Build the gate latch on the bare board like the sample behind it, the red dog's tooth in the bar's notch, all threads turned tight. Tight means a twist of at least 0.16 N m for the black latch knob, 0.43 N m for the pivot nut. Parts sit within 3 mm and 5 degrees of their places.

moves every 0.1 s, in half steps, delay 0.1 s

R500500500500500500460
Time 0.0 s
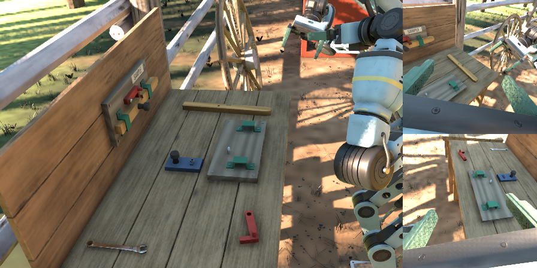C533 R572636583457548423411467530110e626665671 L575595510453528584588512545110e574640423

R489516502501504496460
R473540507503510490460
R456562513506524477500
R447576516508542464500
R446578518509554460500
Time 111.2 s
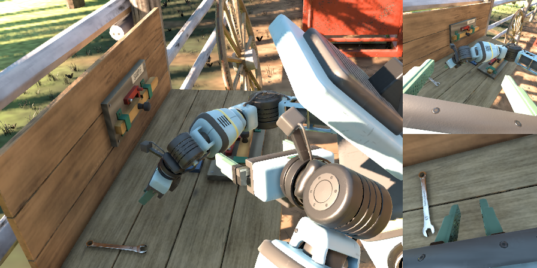C533 R440685458438577514521500598032e531648503 L511595383463528588593512535110e501640296

R453534405498494499500
R455540419498494499500
R466542448
R477538474
R487524493
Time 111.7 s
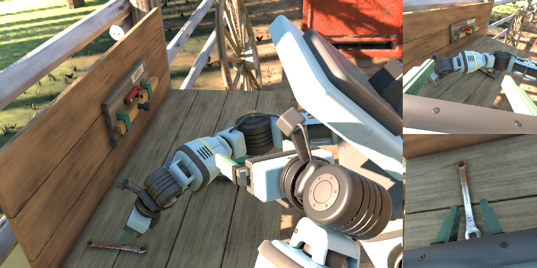C533 R428694435439579511517500599032e521651478 L511595383463529588593512535110e501639296

hold
hold
R502500501498500499500
hold
hold
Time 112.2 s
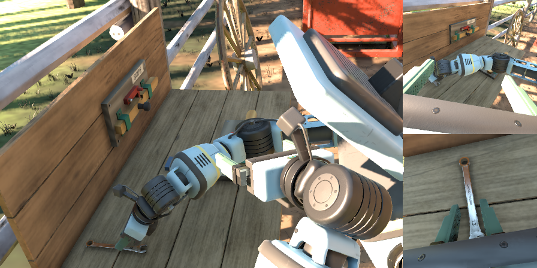C533 R426697434439579510517500599032e521652475 L511595383463528588593512535110e501640296

hold
R497504500500504500500
R496508502500506500500
R497510500
R496508499500502500500
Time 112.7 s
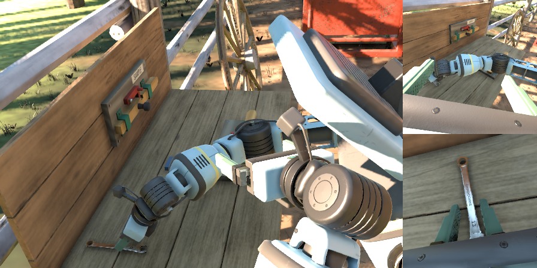C533 R426698434440579512519500598032e521653474 L511595383463528588593512535110e501640296

R496508499
R496508502
R497510500
R498508499
R500508500
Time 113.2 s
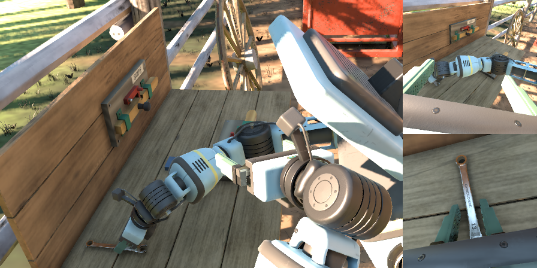C533 R425701434440579512520500598032e521654473 L511595383463528588593512535110e501640296

R500508500
R500510500
R500510500
R500510500
R500500500
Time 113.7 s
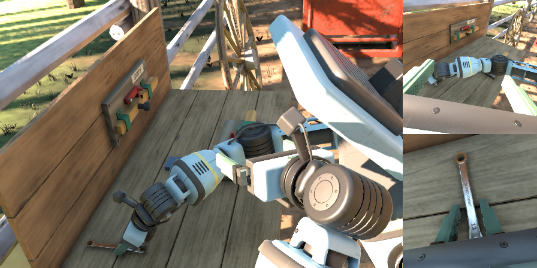C533 R425702434439579512520500598032e521655472 L511595383463528588593512535110e501640296

hold
hold
hold
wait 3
R500498500500500500468
hold
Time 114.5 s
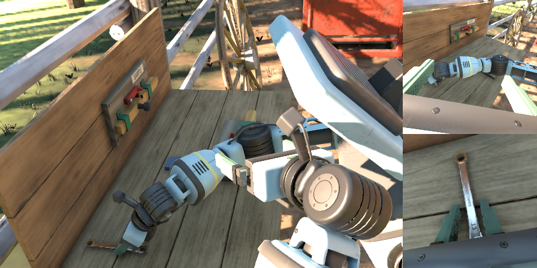C533 R425702434440579512520500598032e521655472 L511595383463528588593512535110e501640296

hold
hold
hold
hold
R504472505500498500500
R512446514500494500500
